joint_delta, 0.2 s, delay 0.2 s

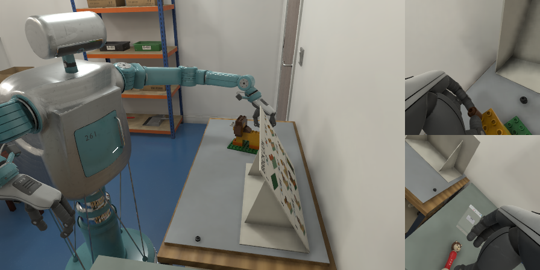R joints 119 104 -94 137 85 -68 20, 372 -371 223, 1 0 -100, 97 26 0, 43, tips 15 18 124, 21 76 125, 4 76 126. L joints 80 59 -70 61 91 -51 -1, 631 462 116, 0 -17 -98, -100 1 0, 4, tips 18 -33 106, 18 -59 108, 6 -45 63. Torso joints 268. Base. Camera 858 -608 659, -39 79 -47, 90 43 -4

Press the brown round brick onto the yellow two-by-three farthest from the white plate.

R500500500500500500500501t500500500i500501500m500500500 L496497501497500506499496t500497498i501506497m500500500 B500500500
